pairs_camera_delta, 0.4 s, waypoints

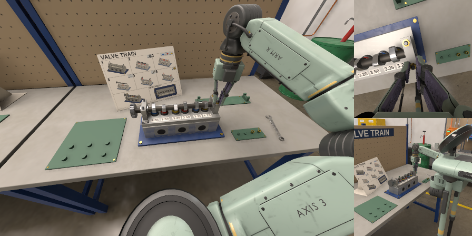R 169 -76 481, 0 71 70, 99 9 -10, 12. Base. Head -7 45. Camera 459, 0 -71 -70

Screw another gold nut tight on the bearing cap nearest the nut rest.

position x=+1 y=+0 z=+0 rotation rx=+0.0 ry=+31.7 rz=+31.5 grip=-11 | base forward=+0 left=+0 turn_left=+0.0 | head pan=+0.1 tilt=+0.0
